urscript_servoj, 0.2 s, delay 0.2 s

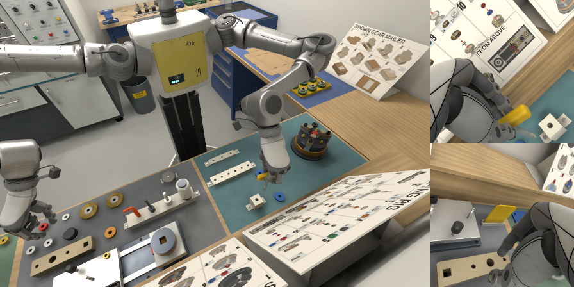R joints 54 112 -73 107 -112 49 -109, 474 -615 169, 0 1 -100, 71 -70 0, 10, tips 16 33 135, 17 71 136, 7 47 81, -11 43 71. L joints 80 44 -79 111 52 -75 76, 668 41 182, -3 7 -100, -97 22 5, 9, tips 16 -33 134, 26 -58 136, 7 -59 136, -11 -46 60. Torso joints 768. Camera 897 -240 732, -60 27 -75, 47 88 -6
servoj([0.9419, 1.9609, -1.2754, 1.8593, -1.9577, 0.8549, -1.8956]) # right
rq_move(230) # right
set_thumb([0.016, 0.033, 0.135]) # right
set_index([0.017, 0.071, 0.136]) # right
set_middle([0.007, 0.047, 0.081]) # right
set_ring([-0.011, 0.043, 0.071]) # right
servoj([1.4029, 0.7669, -1.3800, 1.9356, 0.9048, -1.3047, 1.3260]) # left
rq_move(233) # left
set_thumb([0.016, -0.033, 0.134]) # left
set_index([0.026, -0.058, 0.136]) # left
set_middle([0.007, -0.059, 0.136]) # left
set_ring([-0.011, -0.046, 0.060]) # left
set_torso([0.768])

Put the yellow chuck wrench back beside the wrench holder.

servoj([0.9426, 1.9625, -1.2746, 1.8630, -1.9582, 0.8563, -1.8935]) # right
rq_move(229) # right
set_index([0.017, 0.072, 0.136]) # right
servoj([1.3957, 0.6299, -1.4048, 1.8376, 0.8486, -1.4240, 1.5112]) # left
rq_move(255) # left
set_thumb([0.025, -0.085, 0.104]) # left
set_index([0.018, -0.026, 0.117]) # left
set_middle([0.004, -0.035, 0.121]) # left
